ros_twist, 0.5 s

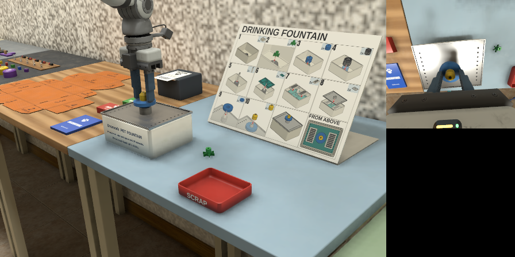R 634 251 130, -1 0 -100, 19 -98 0, 40. Camera 150 -690 444, 52 77 -37, 82 -57 -6

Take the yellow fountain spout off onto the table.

twist: {linear: {x: 0.001, y: 0.000, z: -0.001}, angular: {x: 0.00, y: 0.00, z: 0.00}}
gripper: {position: 0.000}
